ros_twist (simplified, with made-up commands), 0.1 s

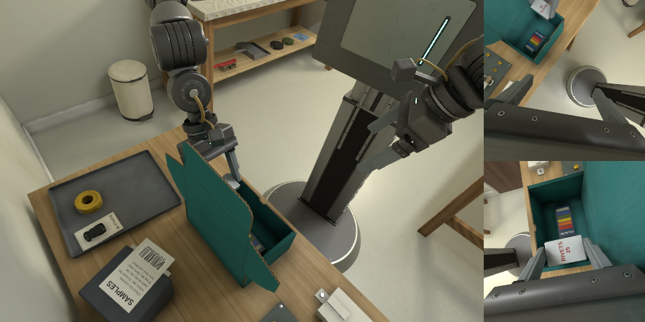R 554 -89 974, 4 51 -86, 100 -10 0, 69. L 374 108 1121, 14 -39 -91, -96 -29 -2, 110. Base. Camera 815 157 1468, -52 -40 -75, -68 73 8

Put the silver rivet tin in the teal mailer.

right_twist: {linear: {x: 0.018, y: 0.151, z: -0.002}, angular: {x: 0.02, y: -0.01, z: -0.07}}
right_gripper: {position: 0.064}
left_twist: {linear: {x: 0.000, y: 0.000, z: 0.000}, angular: {x: 0.00, y: 0.00, z: 0.00}}
left_gripper: {position: 0.110}
cmd_vel: {linear: {x: 0.000, y: 0.000}, angular: {z: 0.00}}
